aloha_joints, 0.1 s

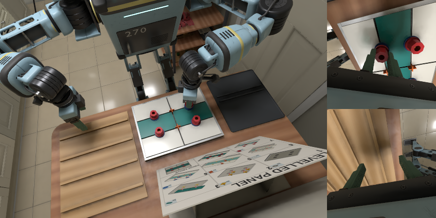R joints 116 74 -88 125 91 -91 -40, 400 -346 106, 1 1 -100, -100 0 -1, 81. L joints 118 25 -100 107 90 -81 -34, 447 69 60, 0 -1 -100, 90 -44 1, 28. Torso joints 419. Base. Camera 811 -108 701, -50 9 -86, 30 95 -7
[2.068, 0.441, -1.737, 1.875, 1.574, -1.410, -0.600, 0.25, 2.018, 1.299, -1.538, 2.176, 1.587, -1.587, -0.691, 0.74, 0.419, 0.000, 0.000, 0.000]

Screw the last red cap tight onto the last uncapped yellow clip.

[2.062, 0.441, -1.731, 1.874, 1.564, -1.420, -1.131, 0.00, 2.018, 1.298, -1.538, 2.176, 1.587, -1.587, -0.691, 0.74, 0.419, 0.000, 0.000, 0.000]
